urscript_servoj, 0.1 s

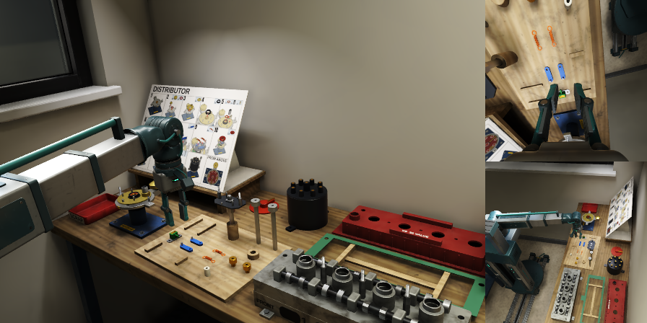R joints 82 94 104 104 0 -93 -68, 145 -661 110, 1 0 -100, 24 97 0, 28. Torso joints 654. Base. Camera -609 -66 587, 62 -71 -34, -77 -63 -8
servoj([1.4292, 1.6353, 0.104, 0.104, 0.0044, -1.6302, -1.1913])
rq_move(182)
set_torso([0.654])
set_base([0.000, 0.000, 0.0000])

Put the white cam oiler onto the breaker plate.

servoj([1.5327, 1.6029, 0.090, 0.090, 0.0010, -1.6028, -1.2078])
rq_move(180)
